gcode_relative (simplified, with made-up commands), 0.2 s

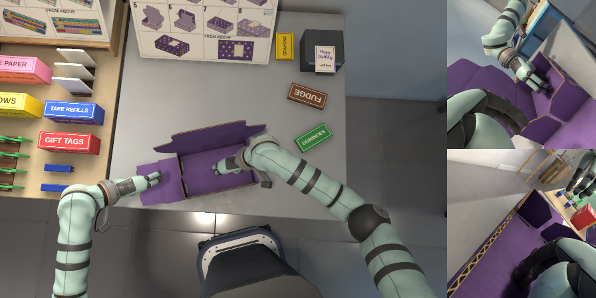R 459 -20 794, 0 0 -100, 14 99 0, 28, tips 13 18 104, 18 59 105, 4 58 104. L 473 197 881, 21 -25 -95, -10 96 -28, 40, tips 13 -13 104, 18 -66 106, 3 -66 105. Base. Camera 350 17 1745, 18 -4 -98, -24 -97 0

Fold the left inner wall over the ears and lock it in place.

T1 G91 G1 X0.0 Y0.0 Z0.0 A0.0 B0.0 C0.0 S11.7
T1 M100 (thumb) 0.8 -1.3 0.6
T2 G91 G1 X1.1 Y15.7 Z-10.8 A-5.4 B3.3 C-4.6 S40.6
